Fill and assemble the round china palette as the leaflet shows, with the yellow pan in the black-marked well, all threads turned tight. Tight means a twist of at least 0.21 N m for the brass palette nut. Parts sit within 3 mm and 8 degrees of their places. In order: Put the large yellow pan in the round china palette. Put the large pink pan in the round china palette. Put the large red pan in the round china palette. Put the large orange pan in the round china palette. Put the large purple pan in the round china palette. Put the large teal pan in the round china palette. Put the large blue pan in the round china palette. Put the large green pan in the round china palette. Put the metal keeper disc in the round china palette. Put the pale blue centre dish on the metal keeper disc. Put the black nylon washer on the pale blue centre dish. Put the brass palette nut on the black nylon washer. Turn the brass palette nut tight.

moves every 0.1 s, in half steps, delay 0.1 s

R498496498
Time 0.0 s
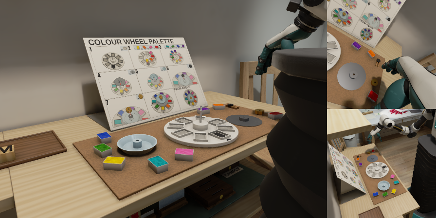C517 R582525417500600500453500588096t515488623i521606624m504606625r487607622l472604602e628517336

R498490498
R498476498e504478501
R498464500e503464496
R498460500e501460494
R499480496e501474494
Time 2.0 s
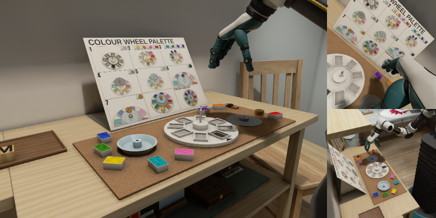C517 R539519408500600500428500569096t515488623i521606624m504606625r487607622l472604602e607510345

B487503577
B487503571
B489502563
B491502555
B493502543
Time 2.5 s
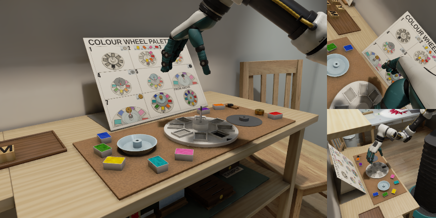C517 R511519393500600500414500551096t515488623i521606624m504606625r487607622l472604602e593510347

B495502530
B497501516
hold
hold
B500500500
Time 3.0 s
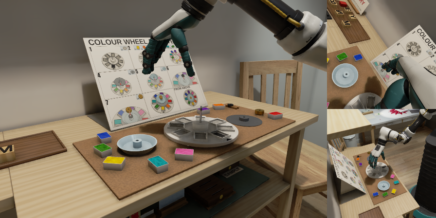C517 R503519387500600500410500545096t515488623i521606624m504606625r487607622l472604602e587510347

E490499
E465496
E432492
E403489
E389487
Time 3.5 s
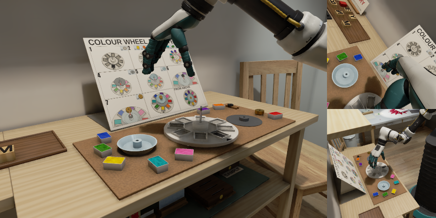C517 R502519387500600500410500544096t515488623i521606624m504606625r487607622l472604602e587510347

E396488
E423491
hold
hold
hold
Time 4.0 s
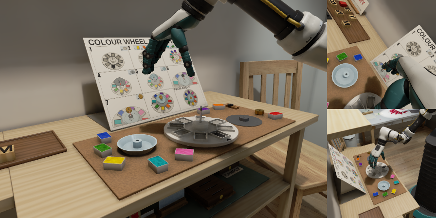C517 R503519387500600500410500544096t515488623i521606624m504606625r487607622l472604602e587510347

hold
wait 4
Ri501500500r500492501l500499501
Ri502500500m501500500r500462496l502480507
Rm502500500r502438471l505448498
Ri502500500m502500500r502448450l507438471
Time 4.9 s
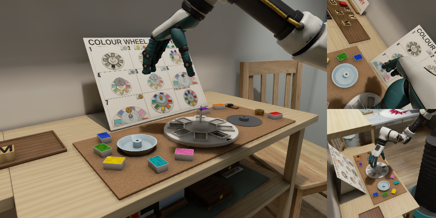C517 R502519387500600500410500544096t515488623i522605624m504606625r487592623l472599605e587510347

Rr503476452l505460452
Rr501496474
Rl500501483
Rr500500498l501500498
R495502493500492500500t500511501i500485501m500488500r500500499l500501498
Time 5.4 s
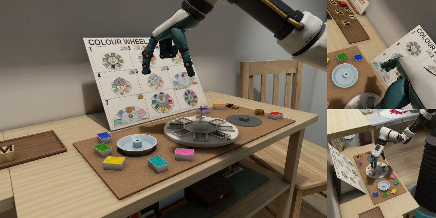C517 R503519387500600500410500544096t515488623i524605624m506606625r490540567l478539561e587510347

R487510483500476500500t500512501
R477520475500460500500t500514501i500488500m500488500
R470528467500448500500t500512500i500489500m500488500
R467532464500440500500t500512500i500488500m500488500
R465534462500436500500t500512500i500488500m500488500
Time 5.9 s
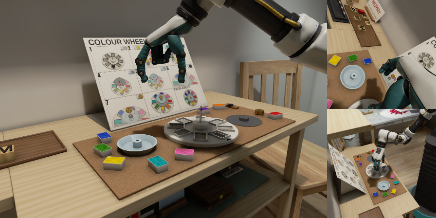C517 R499523383501600500402501521070t515504625i524587626m506591625r490540566l478539560e585511347

R466534460500436502500t500511500i500495500m500489500
R466534460500434502500t500503500i500496500m500495500
R465534462500434500500t500502500m500496500
R463534462500434500500t500501500
R466534460500436500500t501513498i499493499m500493498r500500498l501500498
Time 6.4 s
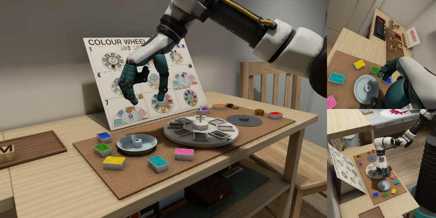C517 R489534372501600500409501458045t515516625i524575626m506576625r490540566l478539560e569511343

R466534460500436502500t500504499i500498499m500498499r500500499l501500500
R466534460500436502500t500499500i500501500m500501500r500500501
R466534460500434500500r500500501
R465532462502434500500
R467532462502436500500i500501500
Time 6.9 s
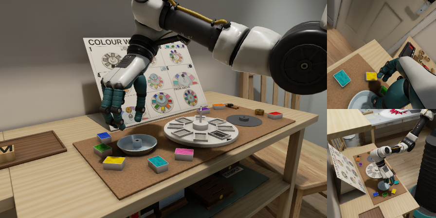C517 R480543364500600499442500419039t515520624i524574625m506574625r490540566l479539560e553507338

R471528465502442500500
R476524470500452500500
R484514478500468500500
R494504489500484500500
R501498496
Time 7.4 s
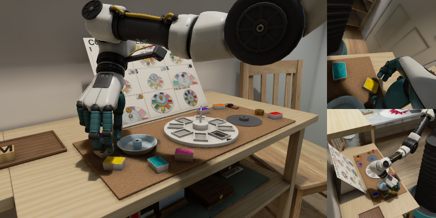C517 R473551356501600500486500401041t515519624i524575625m506575625r490540566l479539560e535496334

hold
hold
hold
hold
R501494496
hold
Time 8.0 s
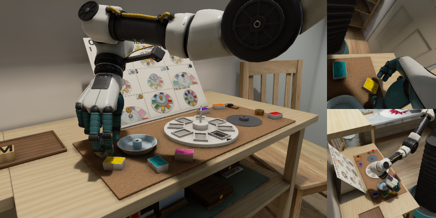C517 R473551356500600500486500401041t515519624i524575625m506575625r490540566l479539560e535496334

hold
hold
R508508490
R516520483
R518528483
R512526490
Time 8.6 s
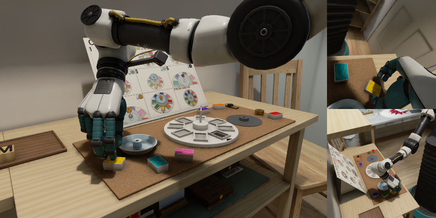C517 R475553354500600500486500401041t515519624i524575625m506575625r490540566l479539560e537498332

R505524495502500500500
R501520496
R501510496
hold
hold
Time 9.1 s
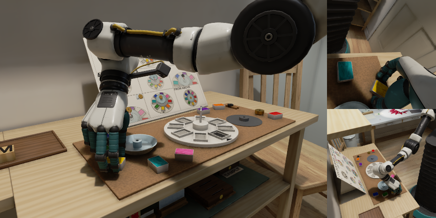C517 R476559353500600500486500401041t515519624i524575625m506575625r490540566l479539560e538500331

hold
Rt500505500i500495500m500496500
hold
Rt500505500i500495500m500496500
Rt500504500i500495500m500496500
Rt500503500m500496500
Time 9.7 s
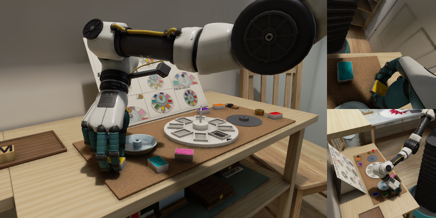C517 R476559353500600500486500401031t515524624i524569625m506570625r490540566l479539560e538500331

Rt500501500i500499500m500499500
Rt500510498i499495499m500496499r500500499l500500499
Rt502523493i498489497m500490497r500500497l500500497
Rt503532488i498484495m500485494
Rt503527490i498485495m499487495r500500497l501500497
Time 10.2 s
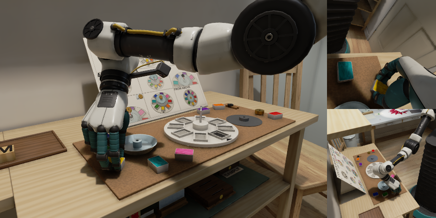C517 R476559353500600500486500401023t515529624i523566625m506566625r490540564l479539558e538500331

R504486501500502500500t502524491r500500497
R509464504500506500500t502520494i499488497m499490497r500500497l501501498
R528454512502514502500t501516495i500490497m500492497r500500497l500500498
R554462524503524503500t501513497i500492498m500494498r500500497l500500498
R578476535502530498500t501509498i499494499m500495499l500500498
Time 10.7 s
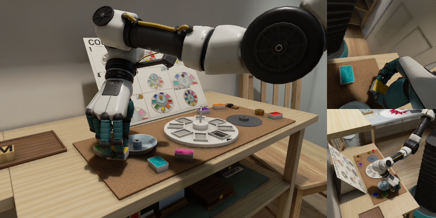C517 R481552356499600502477501403023t515528624i524566625m506566625r490540559l479540554e546506333

R589484543504530493500t501507498i499496499m500497499r500501498l500501498
R592488546502530488500t501506499i499497499m500498499
R591490546502532490500t500504499r499502499l500501499
R589492543502532490500t500506499i500496499m500497499
R591492544504532493500t501510498i500495499m500496499
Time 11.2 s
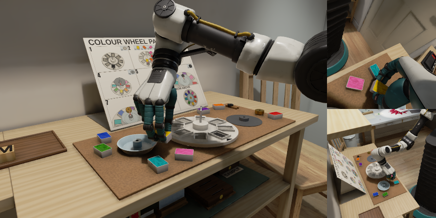C517 R502549367506600503453506412025t515527624i523566625m506566625r490541557l479541552e567511341

R592490546504532493500t501512497i499494499m500495498r500501499
R594490547502534492500
R590492546501534494500r500501499
R587492545501532494500t501510498m500495499l500501499
R574498538501528494500t501509498m500496499
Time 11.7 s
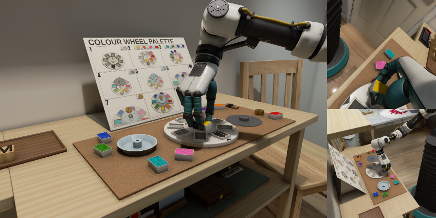C517 R528548380514599502428512431024t515527624i523566626m506566625r490543556l478542551e605500358

R553510528499522494500t501508498
R530514514499516496500t501507499i500496499m500497499
Rt501506499l501499501
R502500500r500500501
Rt500505499i500497499m500498499r500499502l501499502
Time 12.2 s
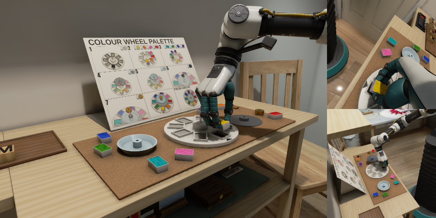C517 R536550384517598500421514440025t515527625i524566625m506566625r490543556l478542551e613493362

Rt500504499i500498499r500499503l500499502
Ri500498500m500499500r500499503l500499503
R498498498t501505499m500498500
R498506498502500500500t501508498i499496499m500497499l500500501
R499514496r500500499l500501499
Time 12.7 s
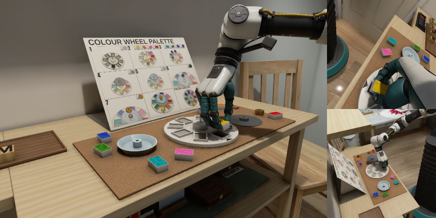C517 R536551385517598501421514440025t515527624i524566626m506566625r490541560l478540555e613493362

R499516496502502500500t501506499
R498512498t501507499l501500499
R498506498t501509498i500495499m500496499r500501499l501500499
R498502500t501510498r500501498l500500498
R496500499t501509498l500501498
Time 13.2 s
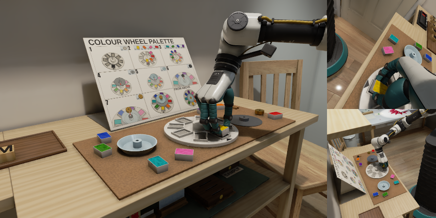C517 R536554384517599501421514441024t515527624i524566625m507566625r490542558l479541553e613496360

R494500499501500504500t501507498i499496499
R496500499500500510500t501506499m499497499l501500501
R502500498500500518500t500505499i499497499m499498499r500500501
R509504498499500522500t500506499r500499502l500499502
R509506498499500522500t500507499i500498500
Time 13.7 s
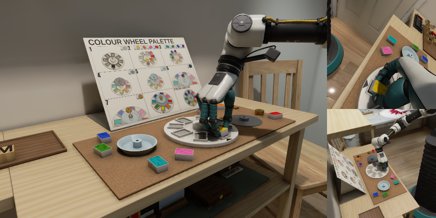C517 R535555385508600501420507441025t516526625i524565625m506566625r490542558l479541553e615493361

R506504499501500515500t501509498i500497499m500497499
Rt501510498i500496499r500501499l500500499
Rt500508498
hold
Rt500507498m500497499
hold
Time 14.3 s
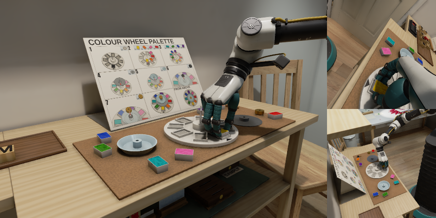C517 R536556385500600502419501441024t515527624i524566625m506566625r490542558l478541553e621487362

Rt500504500i500498500m500499500
Rt500500501i499500500m499500500
Rt500498500i500502500m500502500
Rt500496500i500504500m500504500
Rt500490499i500511500m500511500r500500502l500500502
Rm500510500r500500503l501499504
R498496498t500494500r500498506l500500503
